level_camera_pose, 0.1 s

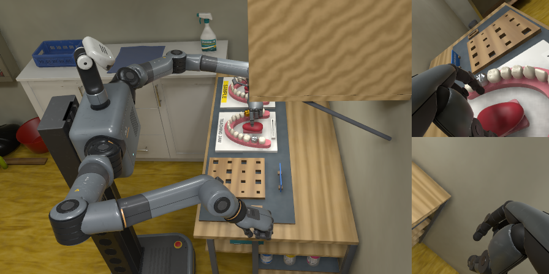R 59 940 580, 0 100 -1, 100 0 1, 13, tips 17 26 123, 25 66 125, 6 44 75, -13 40 67. L 115 1168 1342, 1 100 1, -5 -1 100, 43, tips 16 -5 123, 27 -86 125, 6 -43 69, -13 -41 62. Camera 1270, -7 69 72, 100 9 0
R515735395500600499600500501013t500500500i500500500m500500500r500500500 L529792586501600501495499600043t500500500i500500500m500500500r500500500

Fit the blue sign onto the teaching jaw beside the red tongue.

Rt500499500m500499500 L529791586501600501495499600044i500498500m500500504r500500503
